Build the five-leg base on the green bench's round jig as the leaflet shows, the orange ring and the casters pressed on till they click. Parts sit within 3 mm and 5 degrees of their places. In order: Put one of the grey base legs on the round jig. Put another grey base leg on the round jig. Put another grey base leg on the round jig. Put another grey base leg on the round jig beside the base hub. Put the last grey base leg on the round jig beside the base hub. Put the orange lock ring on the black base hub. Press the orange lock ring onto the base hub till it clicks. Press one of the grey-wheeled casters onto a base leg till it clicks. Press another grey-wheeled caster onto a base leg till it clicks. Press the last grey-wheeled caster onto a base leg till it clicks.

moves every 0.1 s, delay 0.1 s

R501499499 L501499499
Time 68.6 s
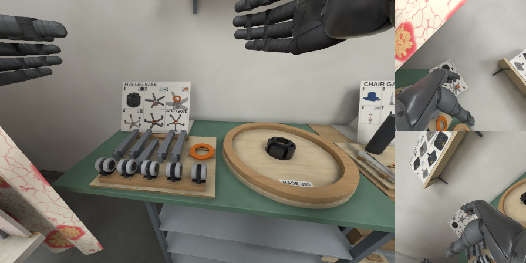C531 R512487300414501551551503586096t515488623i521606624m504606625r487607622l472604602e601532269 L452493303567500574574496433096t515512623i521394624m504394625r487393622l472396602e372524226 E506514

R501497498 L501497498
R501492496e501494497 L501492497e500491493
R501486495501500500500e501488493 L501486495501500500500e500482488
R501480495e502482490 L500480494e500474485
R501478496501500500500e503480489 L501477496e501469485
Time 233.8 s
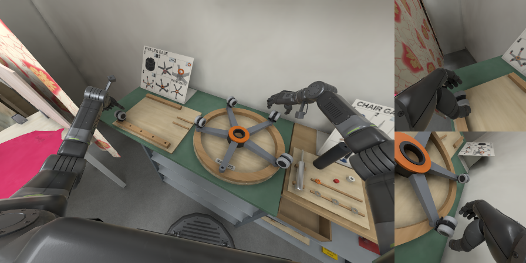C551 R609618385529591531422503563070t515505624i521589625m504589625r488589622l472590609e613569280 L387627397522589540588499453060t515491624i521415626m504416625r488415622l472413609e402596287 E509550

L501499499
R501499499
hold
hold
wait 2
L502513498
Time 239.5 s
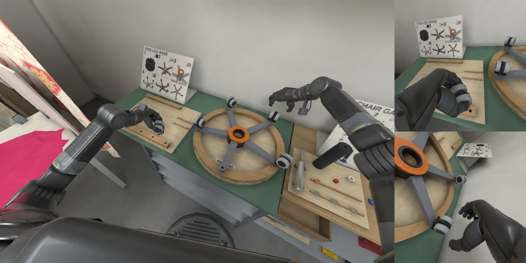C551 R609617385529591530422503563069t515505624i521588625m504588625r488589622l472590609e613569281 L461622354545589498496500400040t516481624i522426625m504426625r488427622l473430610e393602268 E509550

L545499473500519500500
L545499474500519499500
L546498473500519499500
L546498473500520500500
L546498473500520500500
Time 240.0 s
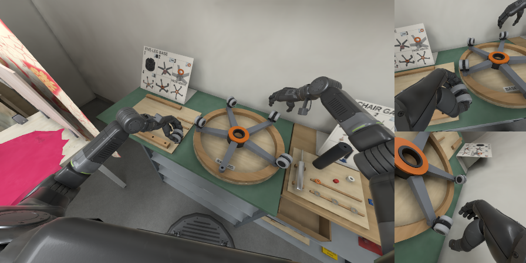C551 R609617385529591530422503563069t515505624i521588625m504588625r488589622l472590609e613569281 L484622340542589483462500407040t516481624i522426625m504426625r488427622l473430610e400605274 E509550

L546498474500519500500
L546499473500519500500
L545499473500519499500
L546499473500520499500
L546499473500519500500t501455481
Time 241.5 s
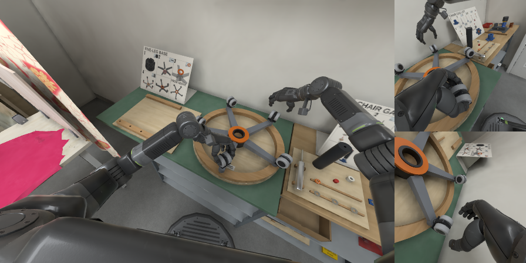C551 R609617385528591530422503563069t515505624i521588625m504588625r488589622l472590609e612569281 L530623313523589461414500449040t515481624i522426625m504426626r488426622l473430610e431610291 E509550

L499507501499500502500
L499508501
L499506499
L500504496
L502501493
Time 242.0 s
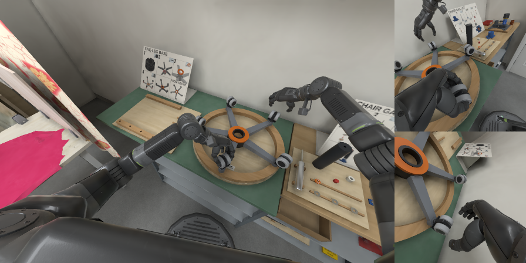C551 R609617385528591530422503563069t515505624i521588625m504588625r488589622l472590609e612569281 L530627313521589460414498449040t515481624i522426625m504426626r488426622l473430610e431611290 E509550

L504500491
L505500490
L504502490
L503503492
L501505496
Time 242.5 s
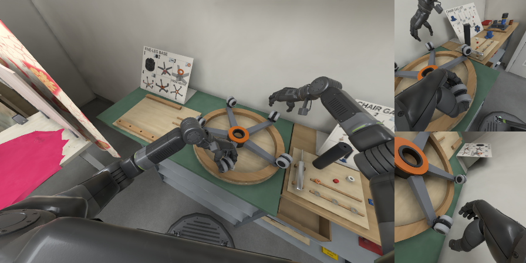C551 R609617385528591530422503563069t515505624i521588625m504588625r488589622l472590609e612569281 L532628309521589460414498449040t515481624i522426625m504426626r488426622l473430610e433613289 E509550

L499506499
L497506500
L497505501
L498503500
L499503499
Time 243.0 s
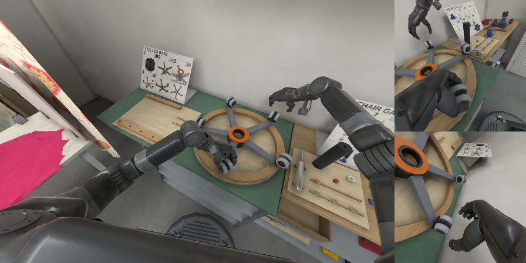C551 R609617385528591530422503563069t515505624i521588625m504588625r488589622l472590609e612569281 L532631309521589460414498449040t515481624i522426625m504426626r488426622l473430610e432613287 E509550

L498505500499500501500
L497508502
L496510503499499502500
L495513504500499503500
L494513504
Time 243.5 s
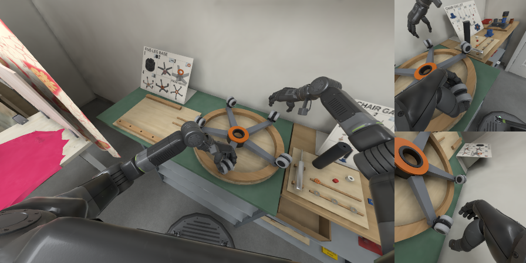C551 R609617386528591531422503563069t515505624i521588625m504588625r488589622l472590609e612569282 L532632310521589460414497449040t518481624i522426625m504427625r488427621l473430610e432613288 E509550

L495512502499500503500t503455481m500514496r500505499
L496508500499500502500
L498503497500500501500
L497502497
hold
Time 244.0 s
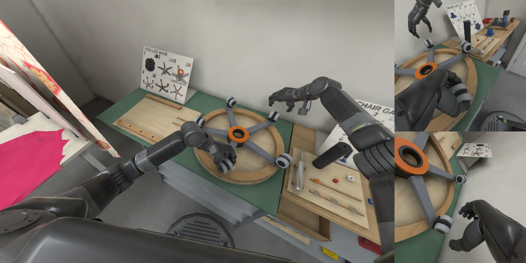C551 R609618385528591530422503563069t515505624i521588625m504588625r488589622l472590609e612569281 L532632310521589460414498449040t519481624i522426625m504427625r488427621l473430610e432613287 E509550

hold
hold
L498503498
L499502498
L500500498
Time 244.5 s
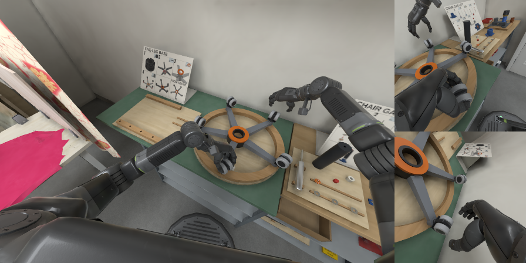C551 R609617385528591530422503563069t515505624i521588625m504588625r488589622l472590609e612569281 L532632310521589460414498449040t518481624i522426625m504427625r488427621l473430610e432613287 E509550

L500500498
L500500499
L500502499
L499504499
L499505499t501475494i499513497m500507498r500502500
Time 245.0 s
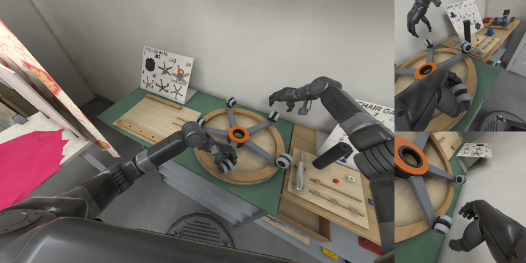C551 R609617385529591530422503563069t515505624i521588625m504588625r488589622l472590609e612569281 L533632310521589460414497449040t519481624i522426625m504427625r488428621l473430610e433613288 E509550

L498506499t499500500i500501500m500500501r500499500
L498505499t499501500i500499500m500499500l500499500
L498504499t499501500i500499500m500498500r500498500l500498500
L499499499t499501500i500498500m500498500r500497500l500497500
L499496498t499501500i500497500m500497500r500497500l500496500
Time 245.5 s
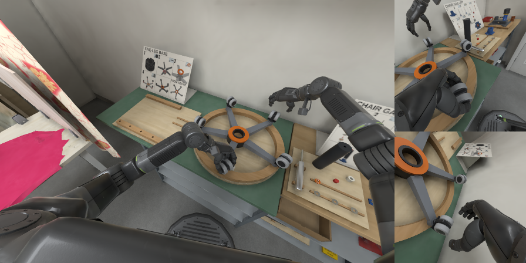C551 R609617385528591530422503563069t515505624i521588625m504588625r488589622l472590609e612569281 L532634310520589460414496449045t519484625i522424625m504425625r487425621l473429610e433614287 E509550

L499487498t498508499i500492500m500492500r500491500l500490500
L499475499t498511499i500487500m500487500r500487500l500483500
L499462500t498510500i499489500r500488500l500485499
L499455500t498505500i499495500m500494500r500494500
L498451499l500498499
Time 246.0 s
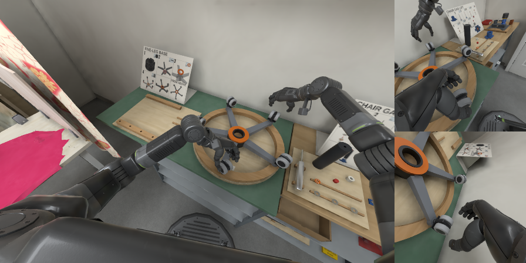C551 R609617385528591530422503563069t515505624i521588625m504588625r488589622l472590609e612569281 L532620310520589460414497449069t516495624i521411625m503412625r487411621l473412610e434610292 E509550

L496451497
L495455496
L495465496
L496477497
L497489498
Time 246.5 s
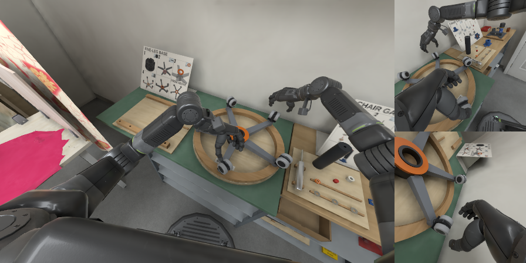C551 R609617385528591530422503563069t515505624i521588625m504588625r488589622l472590609e612569281 L531601308520589460414497449069t515495624i521412625m503411625r487411621l473413610e437602300 E509550

hold
L499499500
hold
R498497497
R495488487 L499499499
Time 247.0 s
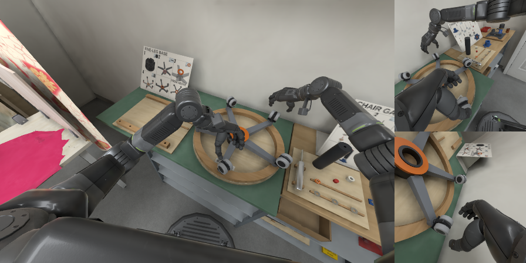C551 R609617385528591530422503563069t515505624i521588625m504588625r488589622l472590609e613569280 L531600308520589460414496449069t515495624i521412625m503411625r487411621l473413610e437602301 E509550

R492479476
R490471466
R487468461
R486467460
R487468462
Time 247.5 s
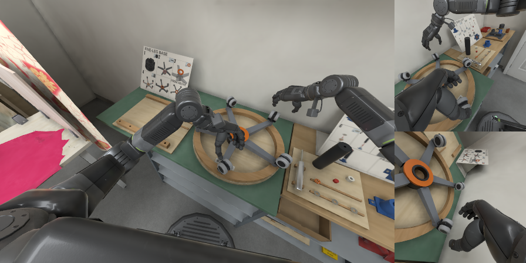C551 R604604369529591531422503563069t515505624i521588625m504588625r488589622l472590609e626566266 L531600308520589460414496449069t515495624i521412625m503411625r487411621l473413610e437602301 E509550

R489473468e516487478
R491479476
R495488487
R497494495
hold
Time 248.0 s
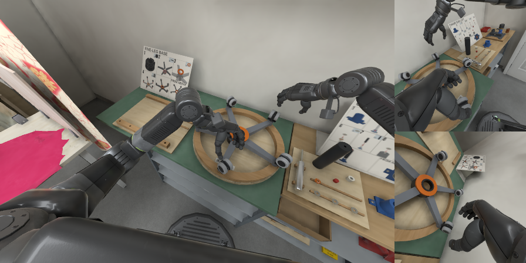C551 R601595359529591531422503563069t515505624i521588625m504588625r488589622l472590609e631561259 L530600309520589460414496449069t515495624i521412625m503411625r487411621l473413610e437602301 E509550

hold
hold
hold
hold
R498498499
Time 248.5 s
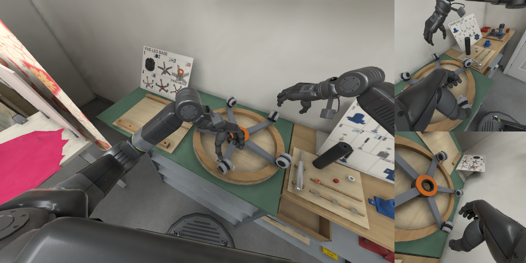C551 R601595359528591530422503563069t515505624i521588625m504588625r488589622l472590609e631561259 L531600308520589460414496449069t515495624i521412625m503411625r487411621l473413610e437602301 E509550

hold
hold
R498498499
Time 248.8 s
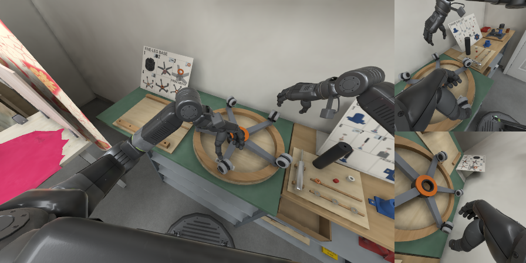C551 R600595359528591530422503563069t515505624i521588625m504588625r488589622l472590609e631561259 L531600308520589460414496449069t515495624i521412625m503411625r487411621l473413610e437602301 E509550

hold
hold
hold
hold
hold
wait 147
done
